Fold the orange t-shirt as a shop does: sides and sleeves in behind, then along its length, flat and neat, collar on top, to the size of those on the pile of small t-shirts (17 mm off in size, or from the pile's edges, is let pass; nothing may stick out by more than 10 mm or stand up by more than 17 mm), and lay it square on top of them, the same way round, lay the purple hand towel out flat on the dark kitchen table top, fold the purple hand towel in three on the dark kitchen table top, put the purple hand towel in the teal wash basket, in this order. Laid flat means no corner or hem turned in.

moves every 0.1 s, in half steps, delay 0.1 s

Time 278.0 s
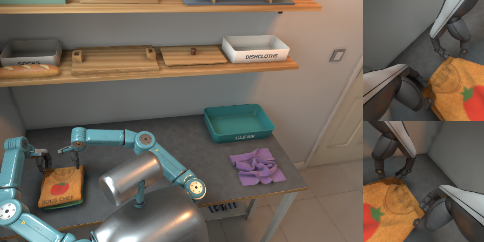C539 R389763474503597476450522584030t515525624i521569625m504569625e473721474 L356762464513597478500478402029t515475625i521431625m504431625e362732383

R504518499515500501500 L499518498513490506500
R502518499511500502500 L499522498510492505500
R501520497507500502500 L499522498507496502500
R500526496504500500500 L500524496503498501500
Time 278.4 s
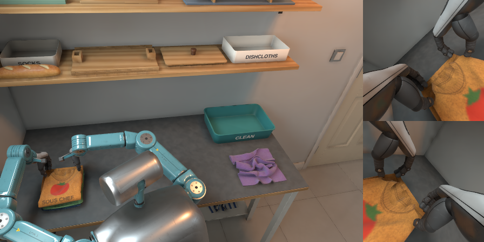C539 R390767474501599486450513586030t515525624i521569625m504569625e473722475 L356767464510599488507487401029t515475625i521431625m504431625e359735377

R500526496 L502526495
R500518496 L501516497
R500506500 L499506498
hold
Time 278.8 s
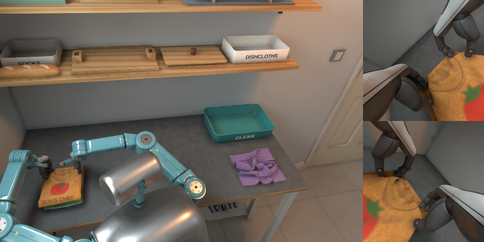C539 R390771473501599487450512586030t515525624i521569625m504569625e473723475 L356771464510599488507488401029t515475625i521431625m504431625e358737376

hold
hold
R501500497t500502500i500498500m500498500 Lt500496500i500502500m500503500
R502502495t500505500i500496500m500496500 L500502496t500494500i500504500m500505500
R502502495i500496500m500496500 L500504494t500494500i500504500m500505500
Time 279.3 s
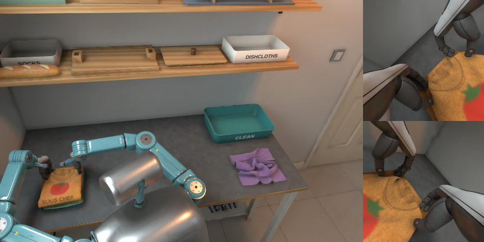C539 R390771473501599487450512586027t515526624i521568625m504568625e473723475 L356771463510599488507487401026t515473625i521433625m504432626e358737376

R502504495t500504500i500496500m500496500 L500504494t500495500i500504500m500506500
R504502494t500504500i500496500m500496500e502510506 L500502496t500495500i500504500m500506500
Rt500504500i500496500m500496500e500516506 L500500496t500495500i500504500m500506500
R503502497t500504500i500496500m500496500 L500500496t500495500i500505500m500506500
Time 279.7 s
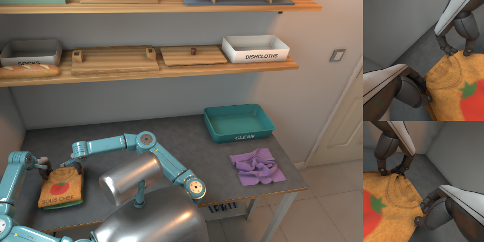C539 R391771472501599487450512586017t515531624i521563625m504563625e474724476 L356771462510599488507488401014t515467625i521437625m504440626e358738374

R502502495t500504500i500495500m500495500 L502500493t500494500i500505500m500506500
R504500492t500504500i500495500m500495500 L502500493t500494500i500505500m500506500
R504500494t500505500i500495500m500495500 L500502494t500493499i500506499m500506499
Rt500505500i500495500m500495500 Lt500492499i500507499m500507499
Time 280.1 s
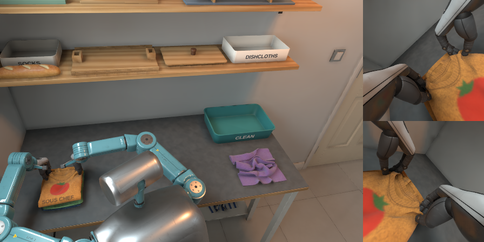C539 R391771471501599487450512586007t515535625i521557626m504558625e474725477 L356771461510599488507488401003t515462625i521442626m504446626e358738373

Rt500505500i500494500m500495500 Lt500492499m500507499
Rt500506500i500494500m500494500 Lt500497499i500506500
Rt500507499i500492498m500494499 Lt501495498m501503498
Rt500507499m500493499 Lt502482493i499511495m501507496
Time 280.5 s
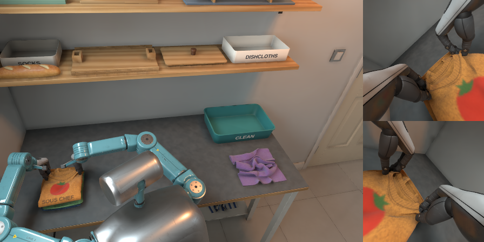C539 R392771471501599487450512586001t515537626i521554627m504553626e474725477 L356771461510599488507488401000t515462626i521445627m504451626e358738373

Rt501511496i499492497m500496498 Lt503469487i498518491m501511494
Rt502525490i498484493m501492495 Lt505460480i498524487m501513493
Rt504537482i497476488m501488492
Rt505539480i497473487m501488493 Lt506464481
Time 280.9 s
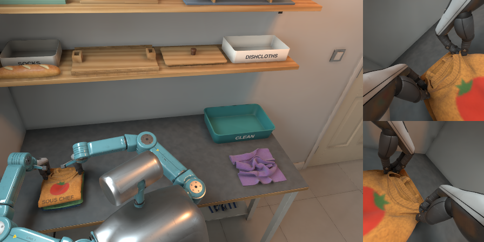C539 R392771470501599487450512586000t515538625i521553626m503550625e474725477 L356771460510599488507488401000t514457625i520444626m505458623e358738373

hold
Li498526487
hold
hold
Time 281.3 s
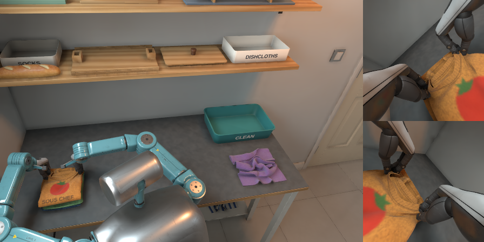C539 R392771470501599487450512586000t514540625i522552626m502549624e474725477 L356771460510599488507488401000t515457625i522444627m505458623e358738373

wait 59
R498496501 L501500502
R498492501 L501494502
R496490501 L501490504
R496488501 L501488504
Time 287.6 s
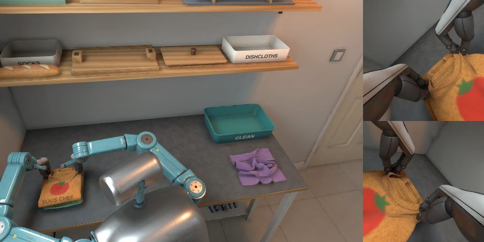C539 R391770470502599487450512586000t514540625i522552626m502549624e474725476 L356770461510599488507487401000t515457624i522444627m505458623e358737373

R496486501t506537481 L501488504
R498486501 L501488502
R498488501 L501488502
R498492501 L503490501
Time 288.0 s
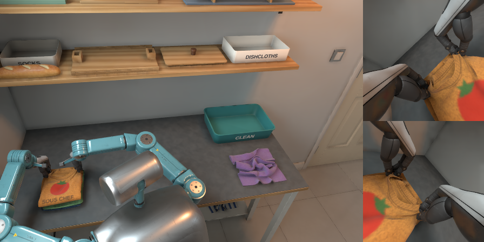C539 R391768471502599487450512586000t514541625i522551626m502549624e473724475 L356768461510599488507487401000t515457624i522444627m505458623e358736374

R498496501 L503494501
hold
hold
hold
R500500500
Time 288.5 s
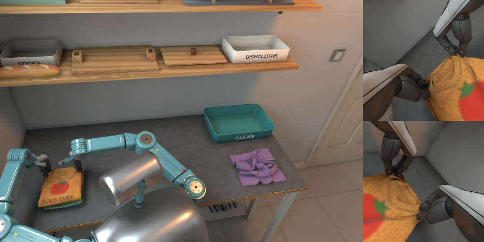C539 R390766471501599487450512586000t514541625i522551626m502549624e473723475 L357767461510599488507487401000t515457624i522444627m505458623e358736374

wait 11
R499500503 L500500504
R500500504 L500500511
R498502507 L499502515
R498502507 L499502515
R498502507 L499502515
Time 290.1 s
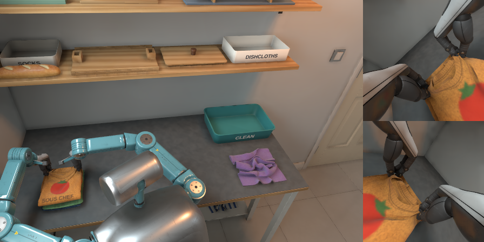C539 R390767472501599487450512586000t514541625i522551626m502549624e473723475 L357767463510599488507487401000t515457624i522444627m505458623e359736376

R498502507 L499502515
R499502509 L499502515e505492513
R498502507 L501500515
R498500505 L500500513
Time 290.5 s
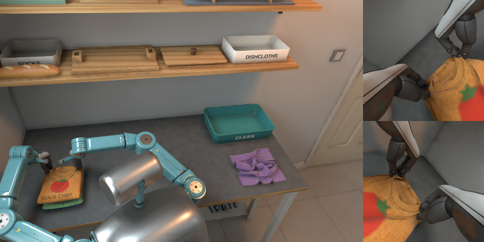C539 R390767473502599487450512586000t514541625i522551626m502549624e473724475 L356767467510599488507487401000t515457624i522444627m505458623e360735380

R500500504 L500502511
L498502507
hold
hold
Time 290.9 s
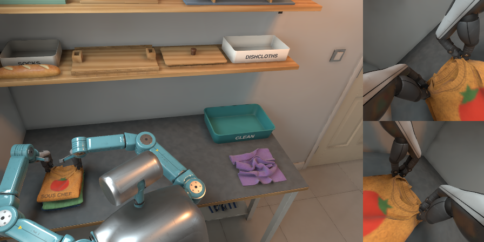C539 R390767474501599487450512586000t514541625i522551626m502549624e473724475 L356767469510599488507487401000t515457624i522444627m505458623e361735382

L500500500
hold
Lm500506496
Rt505529486i497481491m503494496 Lt503474487i497519491m500501498
Rt502507495i498498497m501505499 Lt501496497i498503497m500492500
Rt501488499i499514500m501517501 Lt500515500i501491499m499479504
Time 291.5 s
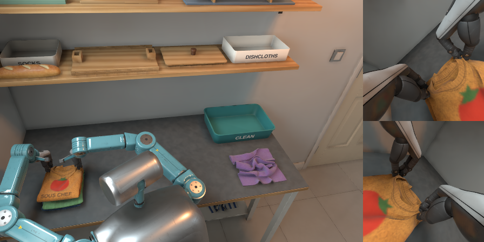C539 R390767474501599487450512586000t514541624i521553626m503551624e473724475 L356767469510599488507487401000t515456624i518441626m505456622e361735382

Rt501483500i500516499m501515500 Lt500520501i501489499m499475504
Rt502481501i500516499m502516501 Lt499522500i502488499m499483502
Rt501491501i500507500m501507501 Lt500510500i501495500m500492500
Rt500498500 Lt500502500
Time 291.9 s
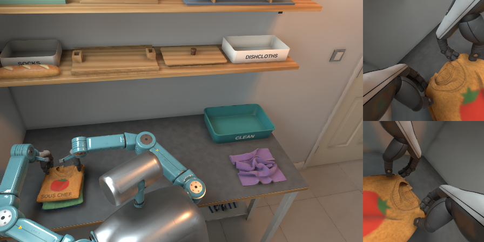C539 R390767474501599487450512586029t515524624i521569625m505569625e473724475 L356767469510599488507487401029t515476624i521431625m504433625e361735382

Ri500499500m499499500
hold
Ri500499500 Lt500499500
hold
R498502501
R500504504 L501502502
R498506507 L500506504
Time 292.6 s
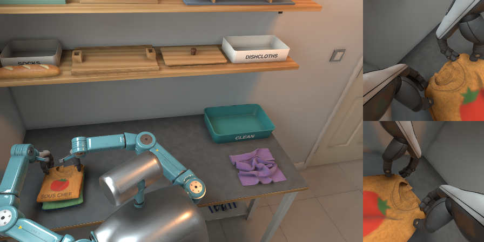C539 R389767474501599487450512586029t515524624i521569625m504569625e473724475 L356767469510599488507487401029t515475624i521431625m504431625e361735382

R498508511 L496508506
R496508512 L496508506
R497506514 L496506508
R497504514 L497506510
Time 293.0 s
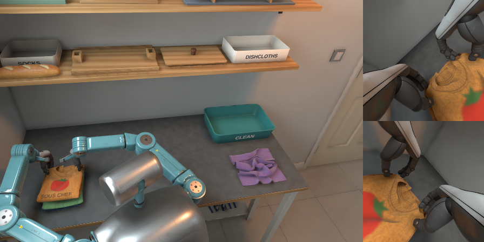C539 R389769476501599487450512586029t515524624i521569625m504569625e473725476 L356769470510599488507487401029t515475624i521431625m504431625e361735383

R497504516 L495504510
R497504516 L496502512
R496504518 L496502512
R496504518 L497502514
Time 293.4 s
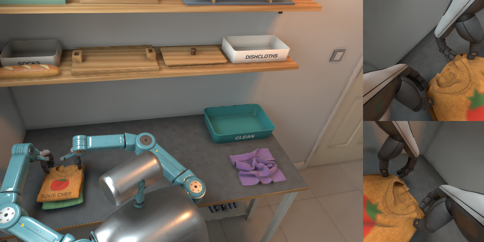C539 R388770480502599487450512586030t515524624i521569625m504569625e473727476 L355770472510599488507487401029t515475624i521431625m504431625e362736386

R495502517 L495502515
R495500517 L495500515
R495500515 L495500517
R495502517 L497500516
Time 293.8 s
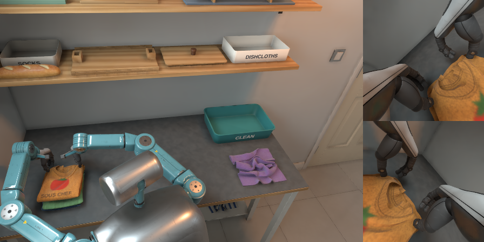C539 R387770483502599487450512586030t515524624i521569625m504569625e472727476 L354770475510599488507487401029t515475624i521431625m504431625e363736389

R497502516 L497500514
R497500514 L497500514
L497500510
hold
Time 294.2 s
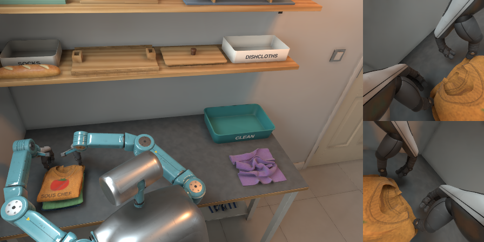C539 R386770487501599487450512586030t515524624i521569625m504569625e471728475 L353770479510599488507487401029t515475624i521431625m504431625e366735393

L500500500
hold
hold
R500484500 L499482498
R501466497e498476490 L501466497
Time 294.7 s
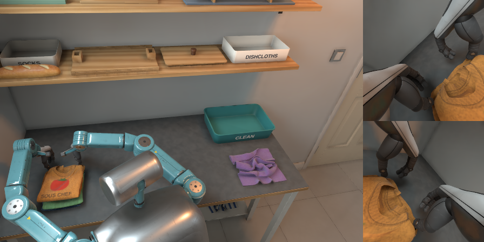C539 R386770487502599487450512586030t515524624i521569625m504569625e471727475 L353770479510599488507487401029t515475624i521431625m504431625e366735393

R501458491497500499500 L504458492500502500500
R501462485495500498500 L503462486496504500500
R503466473494500496500 L506468475494506500500
R507468461492500496500 L512470464491508499500
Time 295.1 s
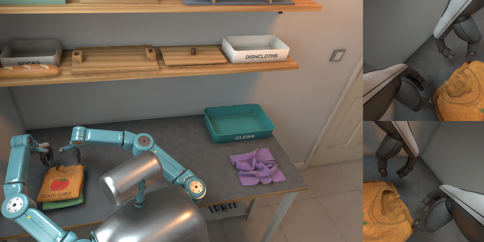C539 R387762484503599485450515586030t515524624i521569625m504569625e470723471 L354761476510599486505486401029t515475624i521431625m504431625e366731393

R507470450492500496500 L514470452491508499500
R508472446492498495500 L515472450491508499500
R508476448492498495500 L513476448490508502500e488482468
R509478450492498496500 L514478450490508502500
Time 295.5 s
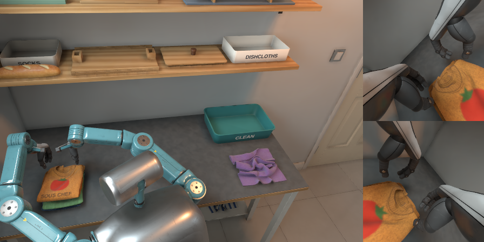C539 R389755474506598479450521584030t515524624i521569625m504569625e470719468 L357755466509598480499480402029t515475624i521431625m504431625e364728386

R507482450494498496500e501480485 L516482451492508501500
R505484451494498496500e499472481 L514484452494508500500
R506484453492498496500e501480485 L512486453492506501500
R507486457492500496500e497490486 L513488455492506501500
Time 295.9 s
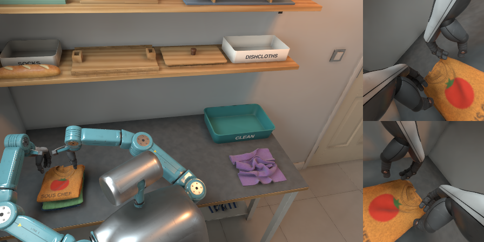C539 R390752464509597475450526583030t515524624i521569625m504569625e469716466 L359752457506596474495475403029t515475624i521431625m504431625e362726381

R508492459494500496500 L513490459494506500500
R506496464495498498500e501490491 L510494462494504500500
R503498480e500486494 L504498477
Re501492497
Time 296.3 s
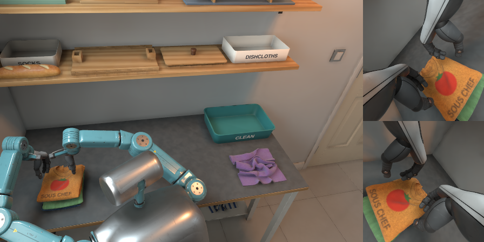C539 R392750455511595471450531581030t515524624i521569625m504569625e469713463 L362750447504595469491469405029t515475624i521431625m504431625e360726374

R502498499500500500500
hold
R499500503
hold
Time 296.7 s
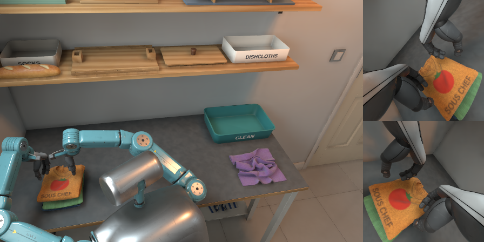C539 R392750454511595471450531581030t515524624i521569625m504569625e470712463 L362749447504595469491469405029t515475624i521431625m504431625e360726374

B495500500
B483503500
B469506500
B461508500
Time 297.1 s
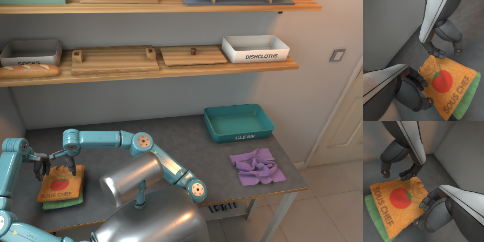C539 R394750451511595470450531581030t515524624i521569625m504569625e473712457 L364750443505595468491469405029t515475624i521431625m504431625e363726368

B464508499
L501502502 B476505499
hold
hold
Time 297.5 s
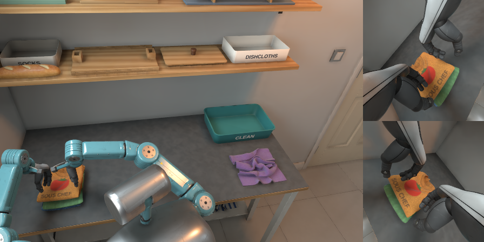C539 R400749437511595471450531581030t515524624i521569625m504569625e477712447 L370749430504595469491470405029t515475624i521431625m504431625e368725358

hold
hold
hold
hold
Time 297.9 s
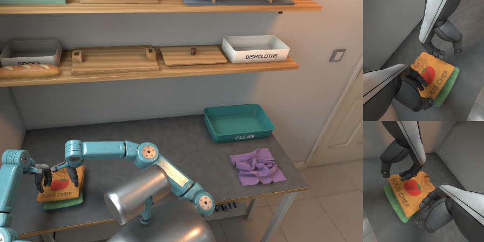C539 R400749438511595471450531581030t515524624i521569625m504569625e477712447 L370749431504595469491469405029t515475624i521431625m504431625e368726358

hold
hold
R499506498506500504500t500501500i500498500m500498500 L497508499506498500500t500498500i500502500m500502500
R498514494514500508500i500499500m500499500 L495514498515496501500t500497500
R495518493516502509500t501509498i500494498m501497499 L492518495520496501500t501486497i499509498m500505498
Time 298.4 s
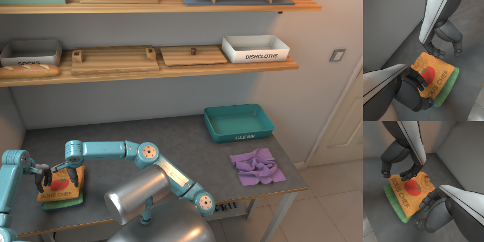C539 R400750438509596474449527582028t515525624i521568625m504568625e478712448 L370751431505596472492472404027t515474624i521432625m504432625e367727355

R495520491519502510500t500501500i500498500m500498500 L492520495522496501500t500498500i500502500m500501500
R497522492519502512500t500504500i500497500m500498500 L492524495523496500500t501489497i500507498m500505499
R497524491519500512500t501515496i500490497m500495498 L492524495525496499500t499505501i500497501m500499501
R497524491521500511500t500500501i500499500m500499500 L492524495525496499500i500498501
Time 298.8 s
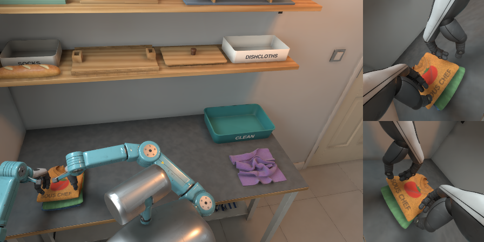C539 R399755437501599487449512585020t515530624i521564625m504565625e479712449 L368755430504599488495489401012t516465623i521438624m504437625e364733345

R494526489522502513500i500504501m500501501 L492526495525494499500m500498501
R495526491522502513500t499492502e489516500 L491526493525494499500
R497524491521502511500e488524502 L491526493524496502500
R497524491521502511500e487526500 L492524495523496500500e502514471
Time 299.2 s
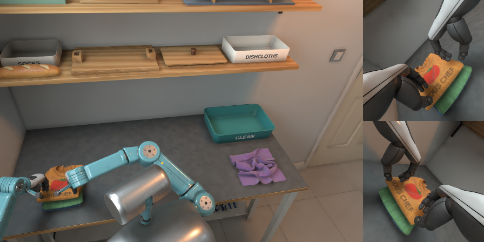C539 R397760436492600503449493586021t515529624i521565625m504565625e478714449 L366761430504600507499508400022t515472624i521435625m504435626e364739333

R497524491519500510500e487526499 L492522496522496501500
R495522493516500509500e485522495 L492520495522496501500
R496520495515502507500e487522494 L494520496517496500500
R499510496510502505500 L497512497510498498500
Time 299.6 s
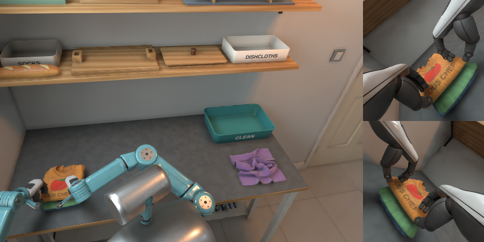C539 R396765434485598515451479585022t515529624i521565625m504565625e476718449 L365765429503598522501522402022t515472624i521435625m504435626e365742326

R501502497503500503500
L500502500500500500500
hold
hold
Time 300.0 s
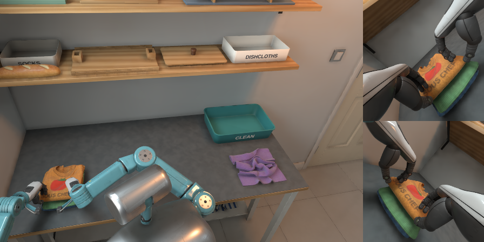C539 R396766434482596520452474584022t515528624i521565625m504565625e475720448 L364766429503597526502526403022t515472624i521435625m504435626e365743323

hold
hold
hold
R498500501 L499502503
hold
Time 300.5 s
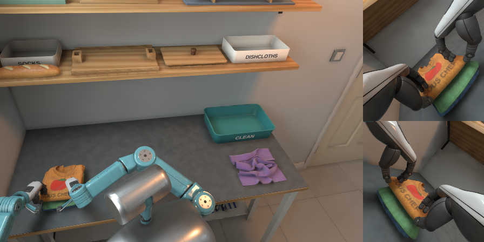C539 R396766434482596520452474584022t515528624i521565625m504565625e475720448 L364766429503597526502526403022t515472624i521435625m504435626e365743324

hold
hold
R499506498 L502504499
R500512500e498514505 L502510499
R500516500e496522508 L500516500
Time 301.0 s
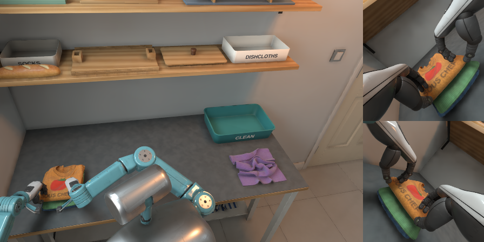C539 R396767434482596520452474584022t515528624i521565625m504565625e474721449 L364767429503597526502526403022t515472624i521435625m504435626e365743324

R501516502e496524508 L500516500
R502514499 L502514499
R502516499 L502516499
R500518500 L500518500
